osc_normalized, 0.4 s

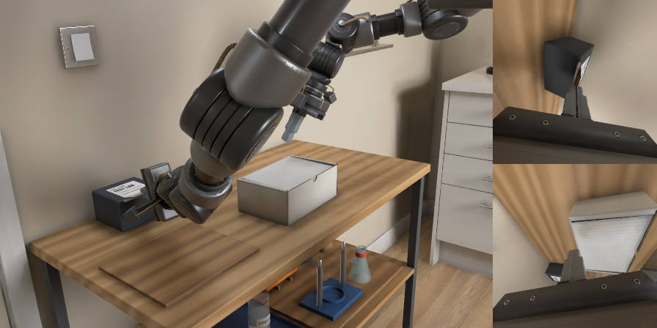R 603 -10 946, 21 43 -88, -93 -20 -32, 0. L 653 361 886, 95 -9 -30, 31 6 95, 0. Base. Camera -248 773 1265, 75 -58 -32, -62 -79 -4

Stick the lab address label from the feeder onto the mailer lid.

[0.000, 0.000, 0.000, 0.000, 0.000, 0.000, 1.00, -0.037, -0.016, 0.163, 0.000, 0.000, 0.000, 1.00, 0.000, 0.000, 0.000]
